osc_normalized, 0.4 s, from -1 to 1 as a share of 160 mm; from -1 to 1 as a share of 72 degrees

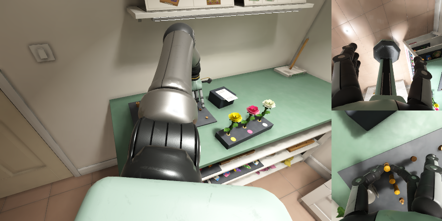R -80 -865 40, -21 1 -98, -10 99 3, 10, tips 0 -14 144, 23 90 139, 0 14 146, -23 90 139. L 484 33 294, 0 0 -100, 0 -100 0, 126, tips 0 76 145, 23 -74 147, 0 -74 147, -23 -74 147. Base. Head -86 41. Camera 58 -88 605, 5 -75 -65, -100 -7 0

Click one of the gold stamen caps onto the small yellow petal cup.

[-0.019, 0.039, 0.201, 0.000, 0.001, -0.021, 1.00, 0.000, 0.000, 0.000, 0.000, -0.015, 0.010, 0.000, 0.000, 0.000, 0.000, 0.003, 0.000, 0.000, 0.000, 0.000, 0.000, 0.000, 0.000, -1.00, 0.000, 0.000, 0.000, 0.000, 0.000, 0.000, 0.000, 0.000, 0.000, 0.000, 0.000, 0.000, 0.000, 0.000, 0.000, 0.000, 0.000]
